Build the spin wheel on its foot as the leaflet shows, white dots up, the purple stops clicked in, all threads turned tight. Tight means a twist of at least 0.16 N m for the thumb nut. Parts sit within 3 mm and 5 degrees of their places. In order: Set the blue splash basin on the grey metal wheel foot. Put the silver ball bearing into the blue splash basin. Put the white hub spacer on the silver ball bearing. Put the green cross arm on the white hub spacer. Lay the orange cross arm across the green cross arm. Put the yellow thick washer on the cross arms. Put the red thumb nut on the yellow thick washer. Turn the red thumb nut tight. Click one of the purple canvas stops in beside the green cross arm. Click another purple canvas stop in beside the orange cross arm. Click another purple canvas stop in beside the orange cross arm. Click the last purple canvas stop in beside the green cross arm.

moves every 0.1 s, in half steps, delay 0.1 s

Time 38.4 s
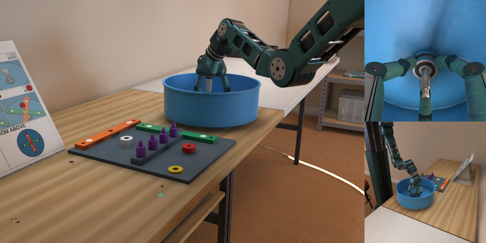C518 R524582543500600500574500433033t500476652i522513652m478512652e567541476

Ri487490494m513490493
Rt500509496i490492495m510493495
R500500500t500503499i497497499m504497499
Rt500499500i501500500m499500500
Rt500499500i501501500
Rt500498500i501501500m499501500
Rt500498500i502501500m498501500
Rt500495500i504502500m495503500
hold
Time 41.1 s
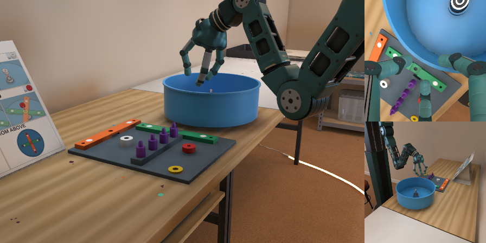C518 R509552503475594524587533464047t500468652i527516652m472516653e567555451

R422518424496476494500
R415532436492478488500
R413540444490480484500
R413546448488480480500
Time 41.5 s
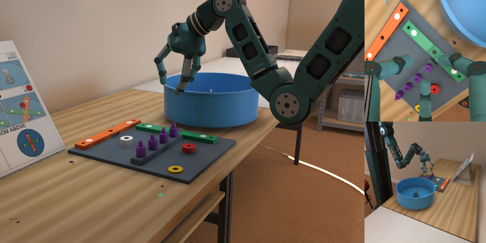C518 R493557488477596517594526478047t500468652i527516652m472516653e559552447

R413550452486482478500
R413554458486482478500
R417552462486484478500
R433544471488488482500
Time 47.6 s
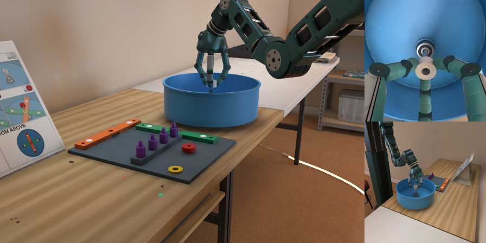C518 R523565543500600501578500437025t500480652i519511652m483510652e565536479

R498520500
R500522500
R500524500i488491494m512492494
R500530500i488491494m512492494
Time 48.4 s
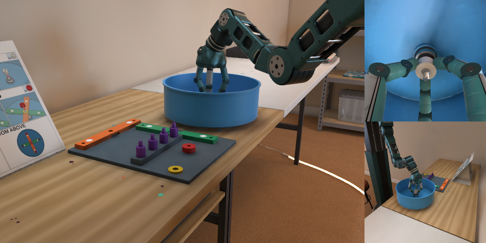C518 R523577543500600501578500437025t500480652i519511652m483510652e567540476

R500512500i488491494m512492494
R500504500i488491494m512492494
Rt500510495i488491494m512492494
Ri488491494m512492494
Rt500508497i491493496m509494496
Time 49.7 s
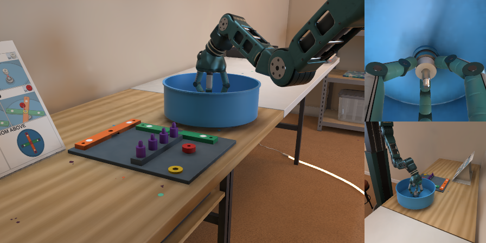C518 R523579543500600501578500437036t500474652i524514652m478513653e567540476

hold
hold
hold
hold
hold
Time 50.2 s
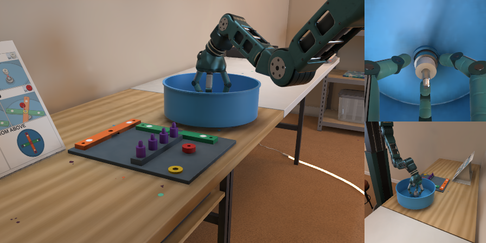C518 R523579543500600501578500437052t500466652i530517652m470517653e567540476

R500494500
R500472500
R500444500
R498416498500498500500
R496400494500494500500
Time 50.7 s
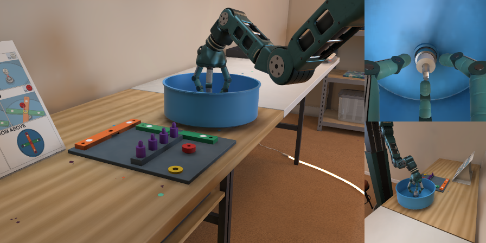C518 R523571543500600501578500437052t500466652i530517652m470517653e566538478

R486400488504484502500
R478414478506474504500
R475442471508468504500
R473466471510464506500
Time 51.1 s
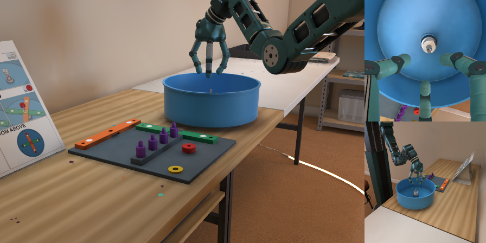C518 R520551540498600504586504448052t500466652i530517652m470517653e563533481

R473482469510464506500
R475484469510464504500
R473486469510464502500
R473488471510464502500
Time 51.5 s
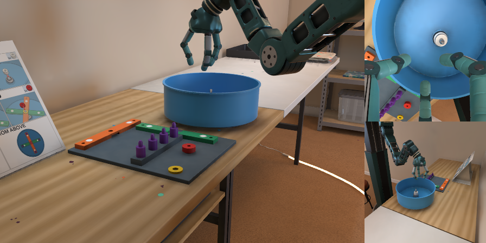C518 R514547533492599511596511473052t500466652i530517652m470517653e562534479

R471492469510464502500
R473496469508464500500
R471500469508462500500
R471502469508462500500
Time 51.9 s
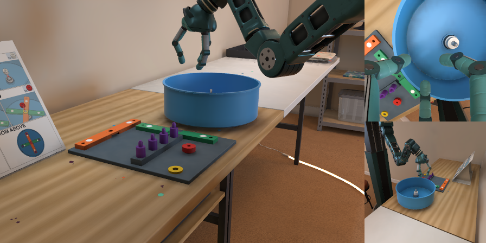C518 R508545527488598516599512501052t500466652i530517652m470517653e560535477

R473506469506462498500
R473510469506462496500
R471514471504464496500
R471518471502464494500
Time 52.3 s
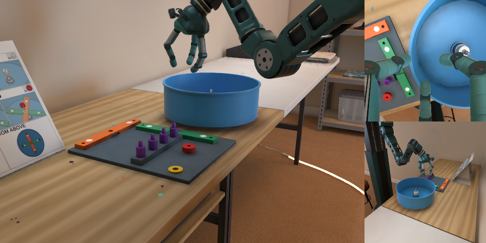C518 R502547521485597517595510529052t500466652i530517652m470517653e557535475

R471520469502464492500
R471522469500462492500
R471526471498462490500
R473530473498464488500
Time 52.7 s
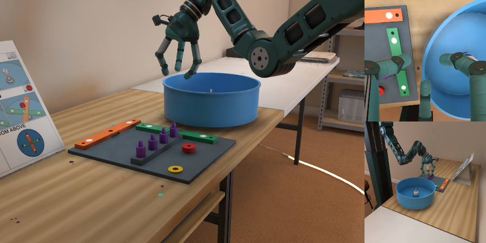C518 R496552514486598514584504553052t500466652i530517652m470517653e553533474

R471532471496466488500
R473534473494466488500
R473536473492464488500
R473538473492464488500
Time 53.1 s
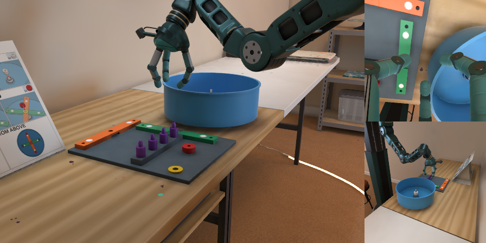C518 R490559509493599508568499573052t500466652i530517652m470517653e547528474

R473540473492466488500
R475544475492468490500
R482548484494478494500
R492546492498490496500
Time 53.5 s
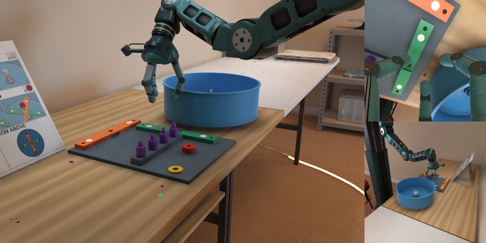C518 R485568503500600501548499588052t500466652i530517652m470517653e541521474

R498530498
R500510500
R502500500500500502500
hold
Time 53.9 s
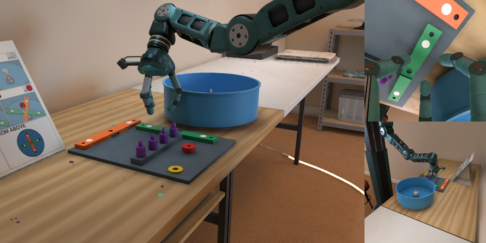C518 R484573503501600501546499589052t500466652i530517652m470517653e541522473

R500500500
hold
R500504500
R498520500
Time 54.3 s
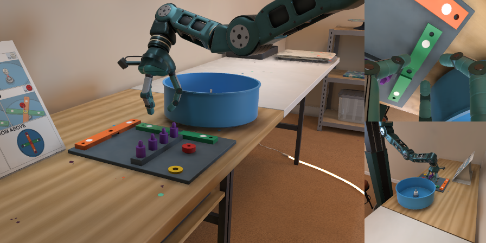C518 R484573502500600501546499589052t500466652i530517652m470517653e541522473

R498538498
R498550498
R498554500
R498544500
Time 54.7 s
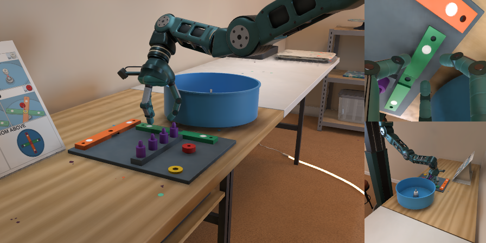C518 R484583502500600501546499589052t500466652i530517652m470517653e541522473

R500530500
R500514500
hold
R500500500
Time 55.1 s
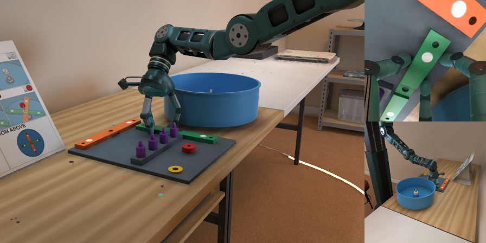C518 R484587502500600501546499589052t500466652i530517652m470517653e540521474

hold
Rt500508501
hold
Rt500508500
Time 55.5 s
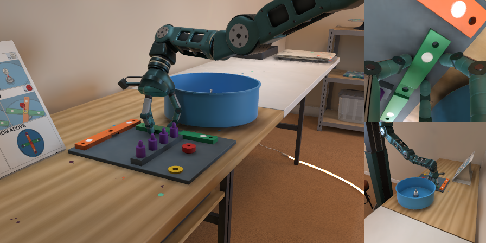C518 R484587502500600501546499589049t500470654i530517652m470517653e540521473

Rt500511498
Rt500512497
Rt500513496
Rt500515495
Rt500516494i499500500m501500500
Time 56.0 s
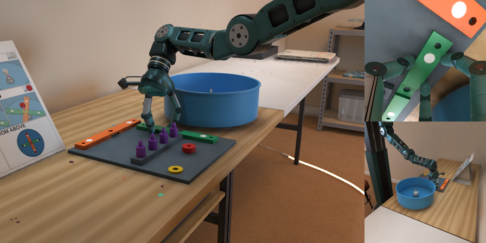C518 R484587502500600501546500589048t500474654i531518652m470518653e540521473

Rt500517493i498499500
Rm502499500
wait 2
R500474502
R500446502
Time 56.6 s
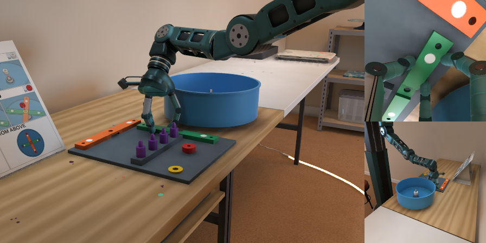C518 R484585502500600501546499589048t500474653i531518653m469518653e541522473

R500422506502502502500
R502410510502506504500
R505406524506514508500
R509412538512522512500
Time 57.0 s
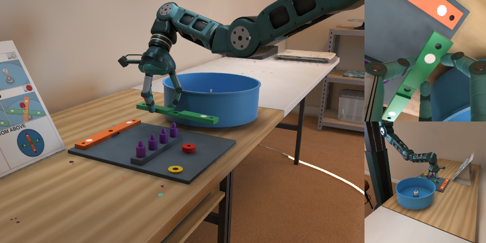C518 R484567505497600504551499586048t500474653i531518653m469518653e542523474

R511422546514526516500
R511426550514528518500
R513430550512530520500
R513432552512530520500
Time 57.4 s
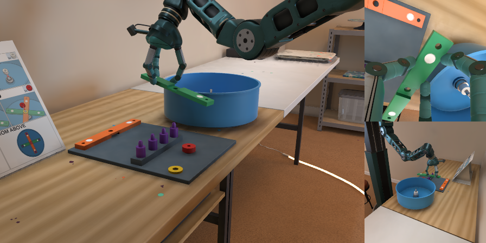C518 R486551516485598515567499574048t500474653i531518653m469518653e546525477

R515436552512530520500
R517440552510530520500
R521448552506532518500
R523452553504532518500
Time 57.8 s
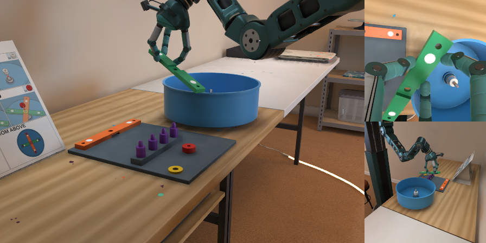C518 R490539527476594526582505557048t500474653i531518653m469518653e551524480

R527462553500532516500
R531472553498534514500
R535484549494536510500
R539496545492536506500
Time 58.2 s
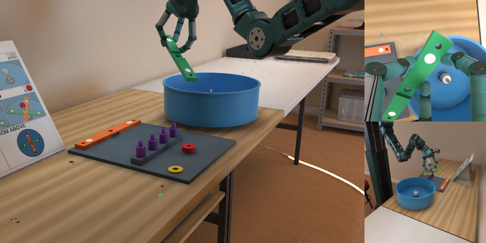C518 R496532538474592530593515535048t500474653i531518653m469518653e555524484

R543506541488534504500
R545514537486534502500
R547520535484534500500
R549526531484534498500
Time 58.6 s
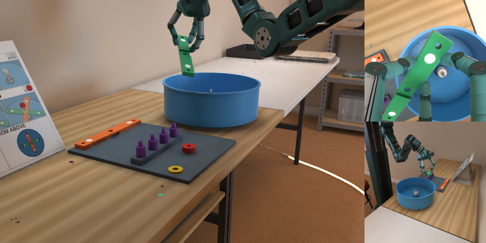C518 R505535546480594527598518509048t500474653i531518653m469518653e560524487

R549532527482532496500
R552538523482532494500
R552542521482532494500
R552544521480532492500
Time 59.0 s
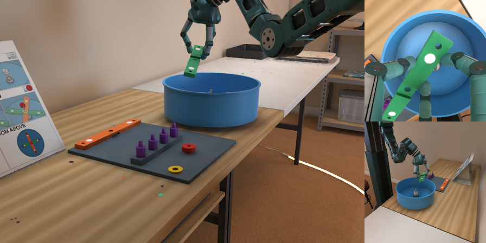C518 R516543551489598518598514483048t500474653i531518653m469518653e564525488

R552546519480530492500
R552546519482530490500
R552552517482530488500
R548554515484528490500
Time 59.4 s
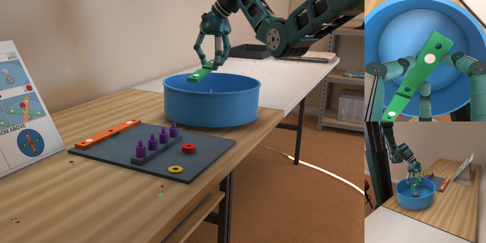C518 R528554555499600505592503461048t500474653i531518653m469518653e568525490

R532554511490518494500
R514548504496508496500
R504528500
hold
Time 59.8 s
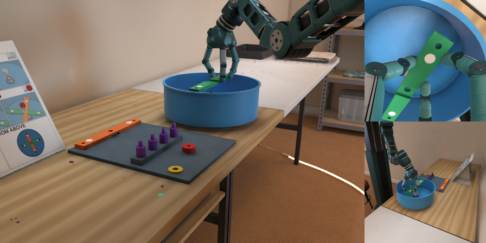C518 R532563556503600500588498453048t500474653i531518653m469518653e569526490

R500500500
hold
R500500500
R498504500498500502500
R498510500496502502500
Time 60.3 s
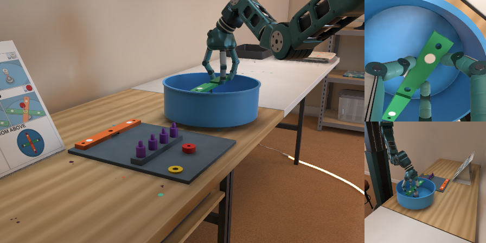C518 R532563556502600500588498453048t500474653i531518653m469518653e569526490

R500514502
R500516502498500500500
R500518500
R500520500
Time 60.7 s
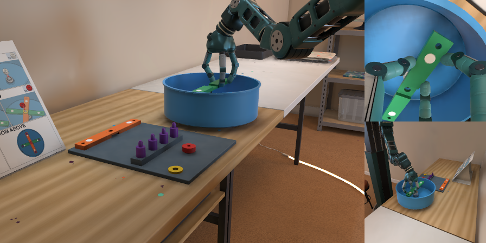C518 R532567557502600498588497452048t500474653i531518653m469518653e570526490

R500524498
R500526498
R500524500
R500520500
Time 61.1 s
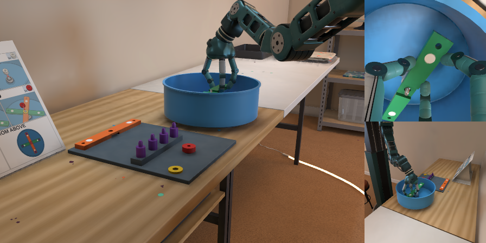C518 R532572556502600498588497452048t500474653i531518653m469518653e570528489

R500512500
hold
hold
Rt500502500i498499500
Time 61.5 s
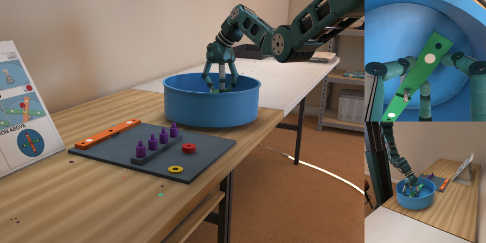C518 R532574556502600498588498452048t500474653i531518653m469518653e570528489

Rt500501500i499500500m501500500
R500500500t500500499i501500500m499500500
Rt500500499i502501500m498501500
Rt500500499i503501500m497502500
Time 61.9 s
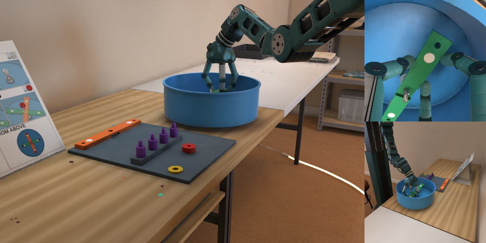C518 R532574556502600498588498452050t500472654i531518653m469518653e570528489

Rt500499500i503502500m497502500
Rt500494500i506503500m495503500
Rt500485499i508505499m492505499
Rt500488499i505503499m494503499
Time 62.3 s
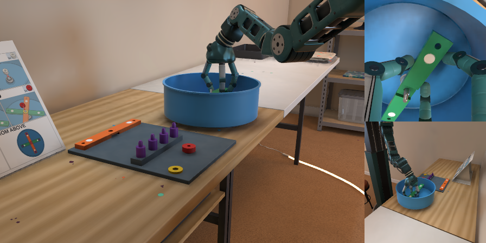C518 R532574557502600498588498452059t500468653i535520653m465520653e570528489

Rt500494499i501501499m499501499
Ri498499500m503499500
Rt500501500i497498500m504498500
R500496500i497498500
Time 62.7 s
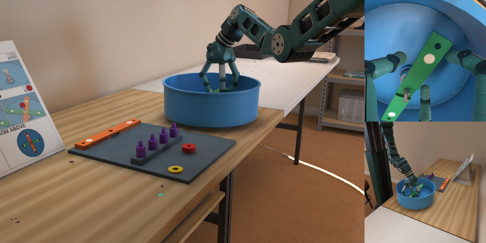C518 R532574557502600498588498452069t500459652i538522652m463522652e570528489

R502480496502500502500
R506460488508502504500
R515444474518502508500
R521436462526504513500
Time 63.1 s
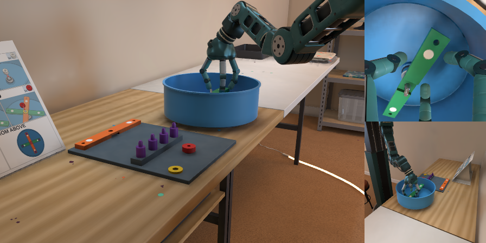C518 R533568555500600502588502452065t500459652i536521652m465520652e572533485

R523436456530504515500
R523440458530504515500
R519452466528502515500
R513464474528502515500
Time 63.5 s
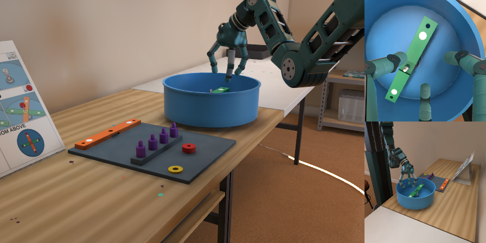C518 R537555547489596524585522452065t500459652i536521652m465520652e577545475

R508474480522502510500
R506482486514500506500
R502492494508500504500
hold
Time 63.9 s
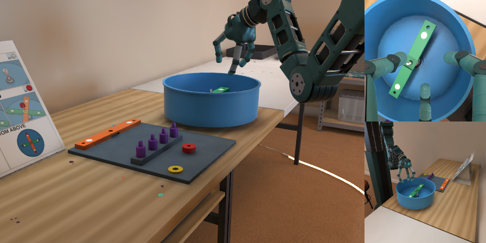C518 R539550544483591538583534456065t500459652i536521652m465520652e579549469

hold
hold
B499500501
B495500510
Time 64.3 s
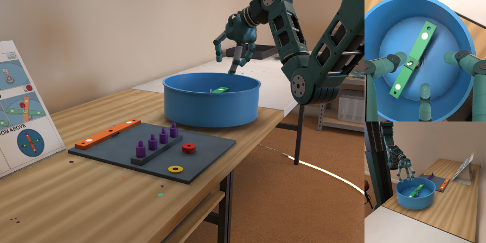C518 R539550544482591539582535456065t500459652i536521652m465520652e579550469

B487500527
B478499544
R502496494 B472499555
B471499556
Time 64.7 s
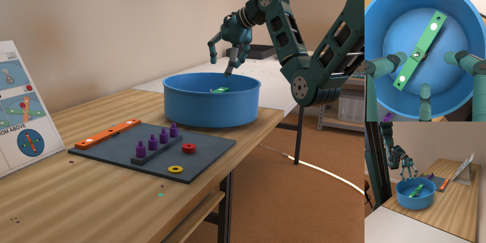C518 R531550533479591536587535464065t500459652i536521652m465520652e580550461

B473499552
B479499542
B487500526
R497502503 B498500513
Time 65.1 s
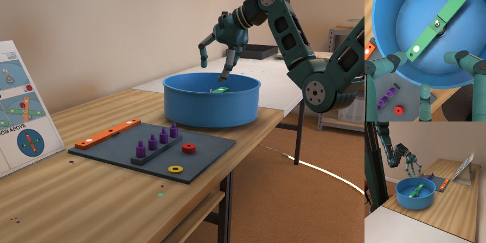C518 R526550515474591533591535476065t500459652i536521652m465520652e583550452

B509500518
B521501536
B530502555
B536502565
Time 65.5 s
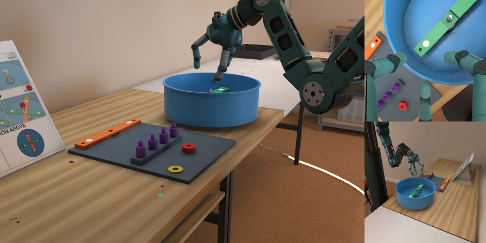C518 R514549510471590531592535482065t500459652i536521652m465520652e572550450

R493502495 B538503567
B536502564
B530502554
R504498500 B521501538
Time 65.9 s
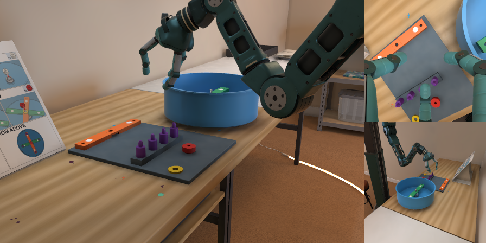C518 R481550490467591526594535499065t500459652i536521652m465520652e551550442

B511501520
R507496504
R508496505
hold
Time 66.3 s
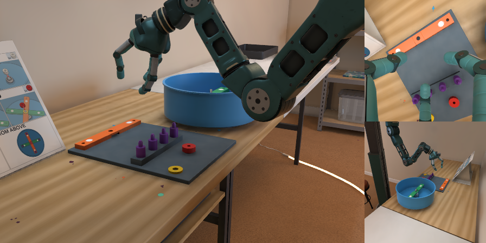C518 R474550484465591524594535504065t500459652i536521652m465520652e547550441

hold
hold
hold
hold
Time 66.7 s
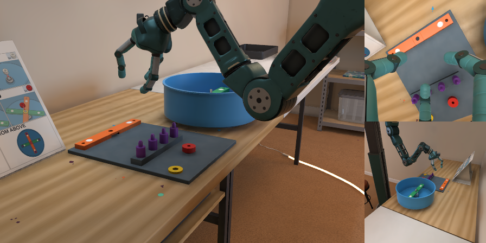C518 R474550484465591524594535504065t500459652i536521652m465520652e547550441

hold
hold
R493508507494506494500t500502500i499499500m501499500 B500500500
R489516517489510491500t500505500i496498500m504498500
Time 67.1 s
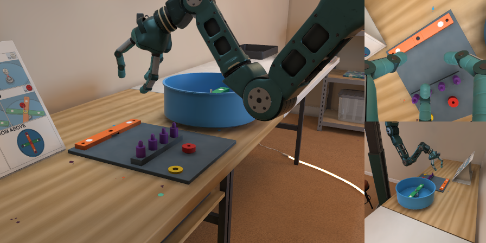C518 R474550484465591524594535504065t500460652i536521652m465520652e546549441

R485526528482516487500
R480532535480520483500t500504500i496498500m504498500
R476536537481524481500t500501500i499499500m502499500
R475538539483526482500t500506498i492496498m508495498
